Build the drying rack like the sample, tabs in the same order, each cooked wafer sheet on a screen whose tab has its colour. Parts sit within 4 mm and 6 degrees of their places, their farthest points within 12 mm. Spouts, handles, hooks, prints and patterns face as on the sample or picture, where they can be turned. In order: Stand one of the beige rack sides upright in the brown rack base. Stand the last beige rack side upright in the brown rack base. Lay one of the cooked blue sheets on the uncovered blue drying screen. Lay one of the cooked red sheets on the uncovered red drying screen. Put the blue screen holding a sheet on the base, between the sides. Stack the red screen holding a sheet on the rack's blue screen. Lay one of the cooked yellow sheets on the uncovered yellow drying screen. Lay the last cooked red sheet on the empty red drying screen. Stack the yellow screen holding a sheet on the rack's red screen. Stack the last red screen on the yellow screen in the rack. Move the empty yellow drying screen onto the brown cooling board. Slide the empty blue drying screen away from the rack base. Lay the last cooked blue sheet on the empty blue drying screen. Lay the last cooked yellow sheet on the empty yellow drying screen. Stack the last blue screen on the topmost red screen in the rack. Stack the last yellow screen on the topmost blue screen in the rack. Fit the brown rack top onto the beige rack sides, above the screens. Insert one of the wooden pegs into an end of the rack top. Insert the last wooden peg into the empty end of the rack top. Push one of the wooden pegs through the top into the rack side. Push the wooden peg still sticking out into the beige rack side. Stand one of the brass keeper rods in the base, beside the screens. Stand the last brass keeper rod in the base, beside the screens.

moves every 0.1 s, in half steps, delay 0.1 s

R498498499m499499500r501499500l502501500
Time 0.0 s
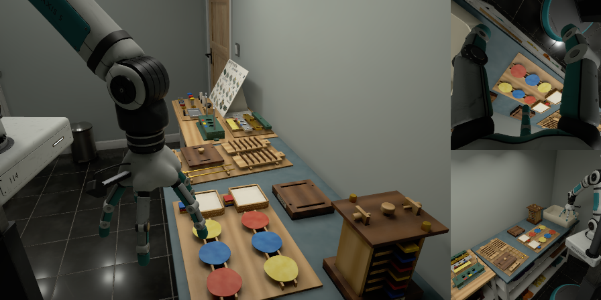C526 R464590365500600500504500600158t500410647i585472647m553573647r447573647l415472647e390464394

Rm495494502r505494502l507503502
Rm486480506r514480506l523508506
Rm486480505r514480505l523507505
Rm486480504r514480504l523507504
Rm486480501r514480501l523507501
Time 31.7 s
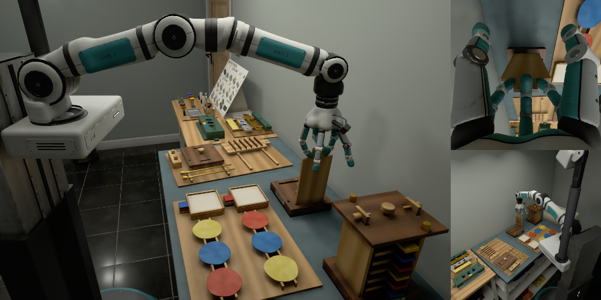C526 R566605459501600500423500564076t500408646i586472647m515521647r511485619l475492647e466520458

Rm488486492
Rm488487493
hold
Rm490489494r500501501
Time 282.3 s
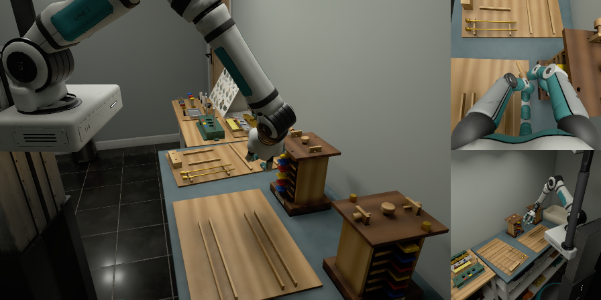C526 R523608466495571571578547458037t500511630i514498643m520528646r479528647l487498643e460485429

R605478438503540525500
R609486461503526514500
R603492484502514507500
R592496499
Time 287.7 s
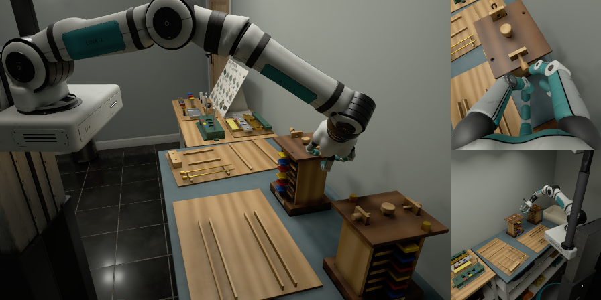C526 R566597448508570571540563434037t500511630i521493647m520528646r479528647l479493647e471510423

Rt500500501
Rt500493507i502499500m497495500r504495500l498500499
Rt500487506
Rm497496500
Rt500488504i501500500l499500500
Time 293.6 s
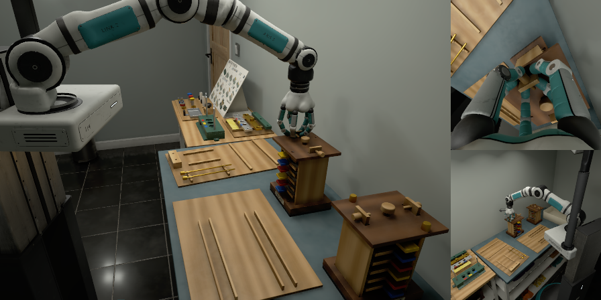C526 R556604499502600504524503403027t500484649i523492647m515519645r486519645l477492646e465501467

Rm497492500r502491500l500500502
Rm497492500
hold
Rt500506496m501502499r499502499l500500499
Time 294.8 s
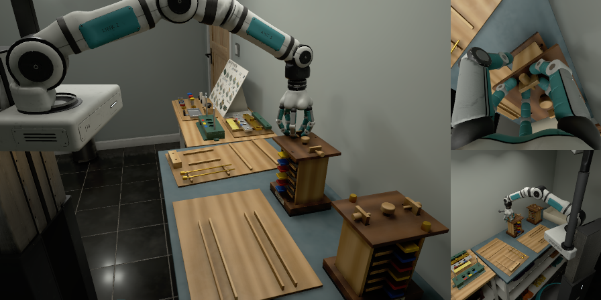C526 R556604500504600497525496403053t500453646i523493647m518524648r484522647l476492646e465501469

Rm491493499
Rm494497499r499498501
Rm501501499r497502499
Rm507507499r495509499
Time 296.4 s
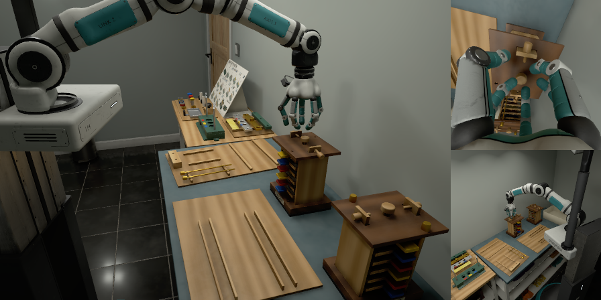C526 R559592490505600495592494460057t500448647i523493647m517523647r483523647l477492646e464496464

R505490465494416504500
R505494465494416504500
R504498467494416504500
R504500467494416504500
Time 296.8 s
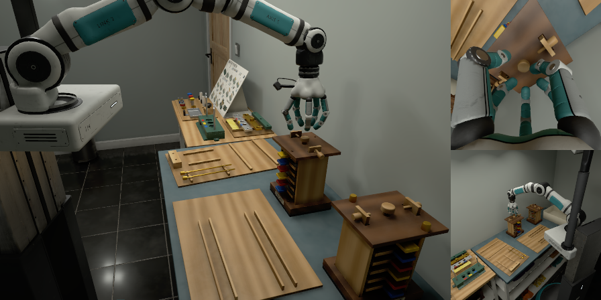C526 R561591483505600494598496522056t500449647i523493647m517523647r483523647l477492646e464495461

R504502467494416504500
R504504467493416506500
R502506467493416506500
R503508465493416506500
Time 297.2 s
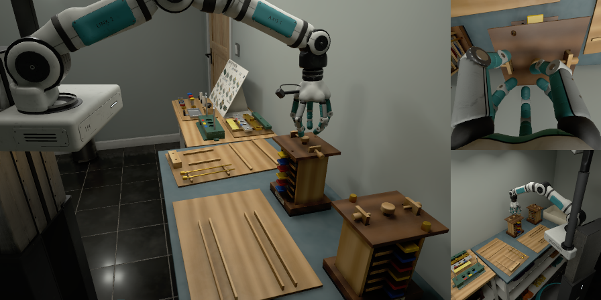C526 R563592476505600493566502575056t500449647i523493647m517523647r483523647l477492646e465495459

R503506465493418506500
R501506468493420506500
R501506470493424506500
R501504475494438504500
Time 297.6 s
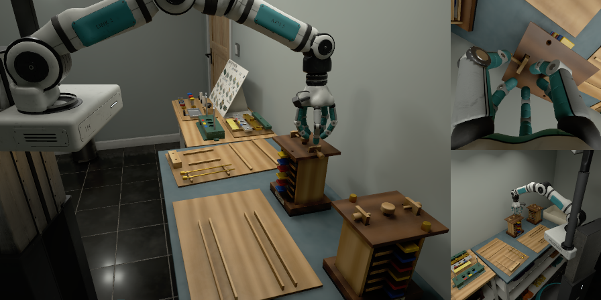C526 R564594469506599491511508599056t500449647i523493647m517523647r483523647l477492646e466496456

R501502481497456503500
R500500489499476502500
R498498495
hold
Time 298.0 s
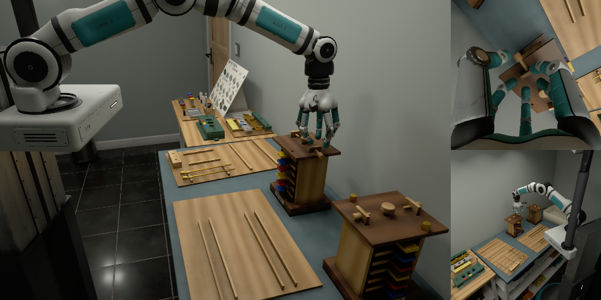C526 R564595466506599490477511597056t500449647i523493647m517523647r483523647l477492646e466496455

hold
R499512497
R499524497
R497530497
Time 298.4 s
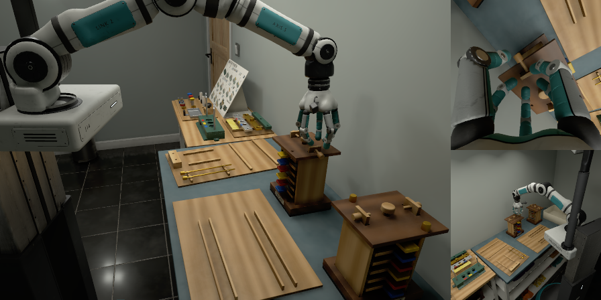C526 R565597465506599491476511597056t500449647i523493647m517523647r483523647l477492646e467497455

R497526497
R497520492
R499512491
R499508491
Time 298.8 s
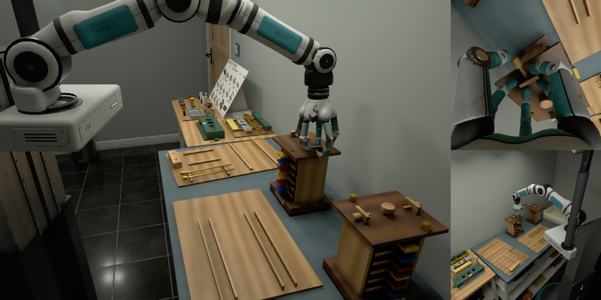C526 R565602465506599491476511597056t500449647i523493647m517523647r483523647l477492646e468500455

R498506493
R498504495m500501500
R497502497m500503500r501500499
Rm500504500r501501499
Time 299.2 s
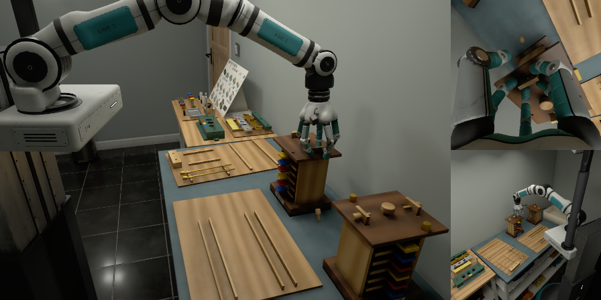C526 R565603464506599491476510597055t500449647i523493647m516522646r483522647l477492646e468501454

Rm501505501r501502499
Rm501506502r500501500
Rt500521500m501502502r502497501
Rt500512505m501500501
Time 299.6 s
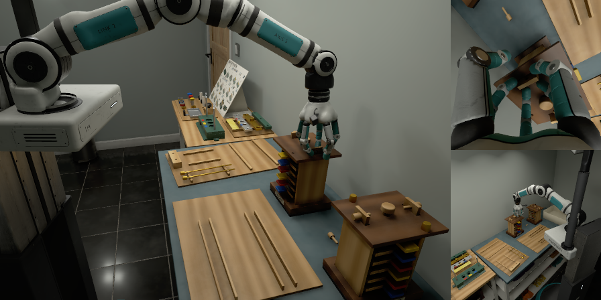C526 R565603464506599491476510597056t500449647i523493647m516524646r484524646l477492646e468501454

Rt500518502m498495501
Rt500522497m497492500
Rt500527493m497491501
Rt500526492m496490500
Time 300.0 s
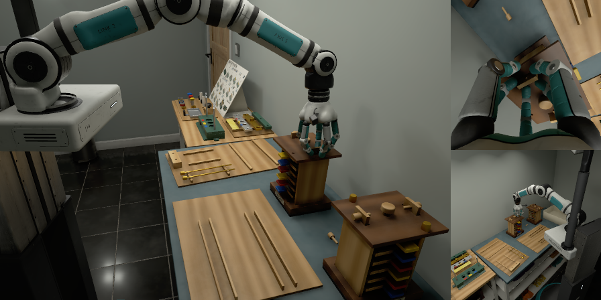C526 R565603464506599491476510597036t500471649i523493647m515520647r486521647l477492646e468501454

Rt500524490m498494500
Rt500519490m500500499
Rt500523485m504507499
Rt500524483m505508499
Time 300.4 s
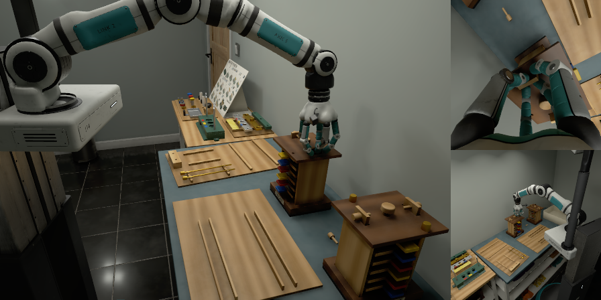C526 R565603463506599491476510597016t500497642i523493647m512517647r486520647l477492646e468501454

Rt500524482m507506499
Rt500524479m508503499r499496499
Rt500523477m507496499r497490498
Rt500520479m506493499r494488497
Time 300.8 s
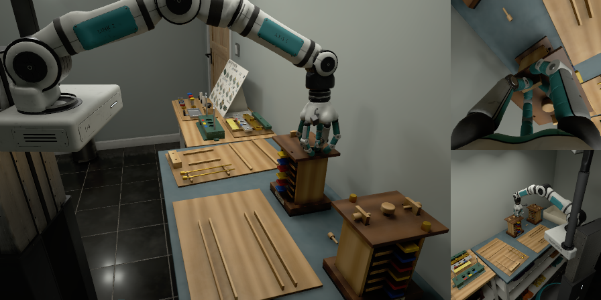C526 R565603463506599491476510597029t500507639i523493647m517527646r487526648l477492646e468501454

Rt500491503m503489499r493485495
Rt500484506m500485499
Rt500484505m500486499r493485494
R498500495498500499500t500484504m496489499r496489495
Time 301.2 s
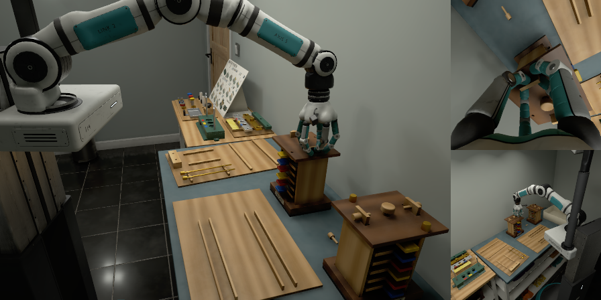C526 R565603465506599491476510597023t500496643i523493647m520518646r480518645l477492646e468501454

R498498493t500484503m493498500r501498499
Rt500484502m491507500r507508503
Rt500483501m492514500r509512505
Rt500476502m494516498r509513504
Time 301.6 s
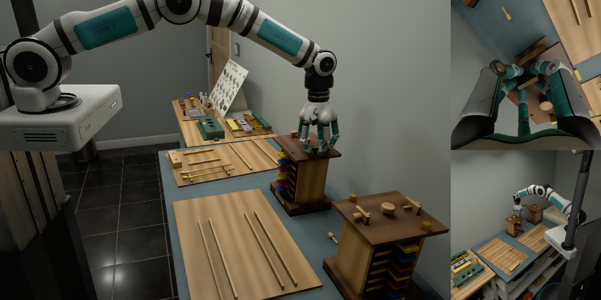C526 R565604464506599490476511596031t500477646i523492647m512518646r482518645l477492646e468501454

Rt500478503m498513498r503507502
Rt500485502m505505500r499504501
Rm508496502r494501501
Rm507493502r491499500
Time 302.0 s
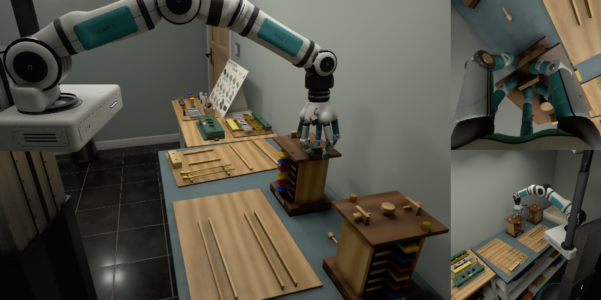C526 R565603464506599490476511597055t500454649i523492647m509531645r487525647l477492646e468501454

Rm505492501r489497500
R497500497502500501500m505490501r490496499
R498504495516500504500m505489501r498498499
R499504491526500506500m505492501r505501500
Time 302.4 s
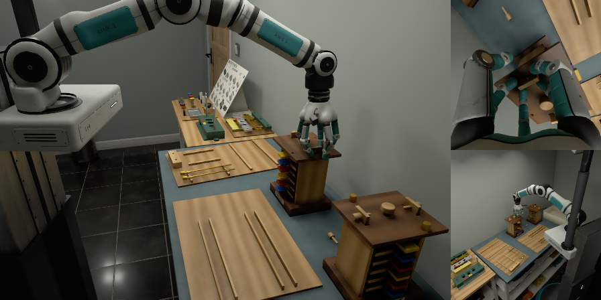C526 R565604464505600492476509597055t500452649i523492647m518520646r475521646l477492646e468501454

R499504491520500503500m503499501r507502500
Rm501506501r506501500
Rm499511500
R498498499m498515499
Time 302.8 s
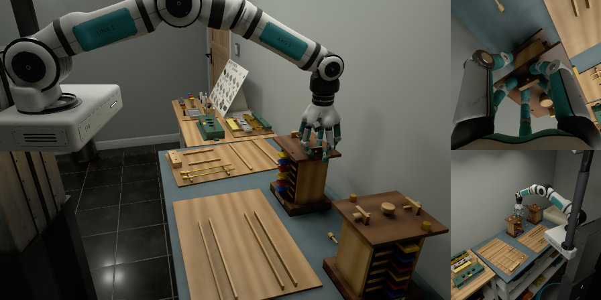C526 R565604464503600504476497597053t500452649i523493646m518519647r482523646l477492646e470502450

Ri501498501m497515498
Ri502498501m498506499
Ri502497502m500495500
Rm501491501
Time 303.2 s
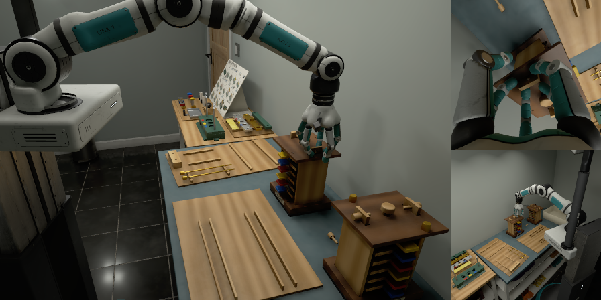C526 R565604464503600504476497597059t500452649i523493646m515533646r483523646l477492646e470502450

Rm501492501
R497500497
R495504496502498501500i503498501
Rm500499500
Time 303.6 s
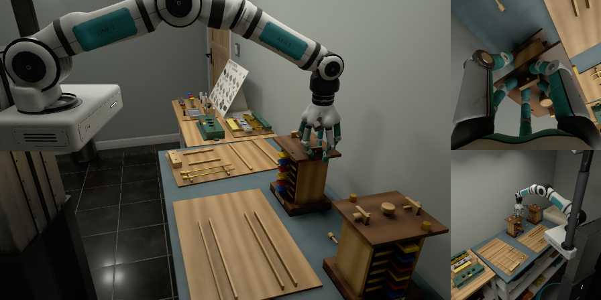C526 R565604464503600504476497597054t500452649i523492647m517524647r483523646l477492646e469502450

Ri504498501
Ri505498501
Ri506498501
Rt500511498i507498502m498496500r503497501
Rt500519502i507499503m500499500r503497500
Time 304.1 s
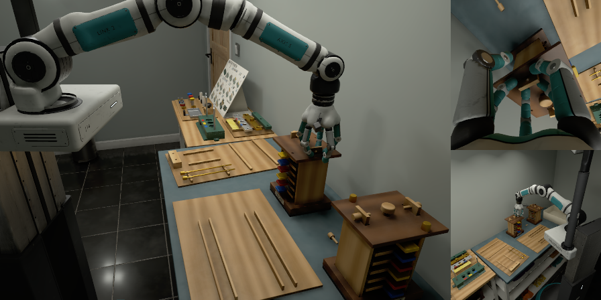C526 R565604464502600504475496597054t500453649i523492646m517523647r483523646l477492646e470502450

Rt500523499i506499504
Rt500524497i504500504m497496500
Rt500528491i502500504m498497500
Rt500527489m498498500
